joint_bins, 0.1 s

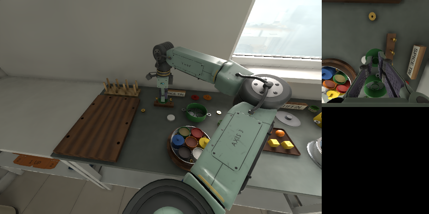R joints 42 109 -88 95 -72 90 -36, 744 73 124, 1 0 -100, 100 1 1, 14. Torso joints 620. Base. Camera 237 12 552, 70 10 -70, 14 -99 0

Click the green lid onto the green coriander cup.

142 128 132 143 129 127 130 0 128 128 128 128
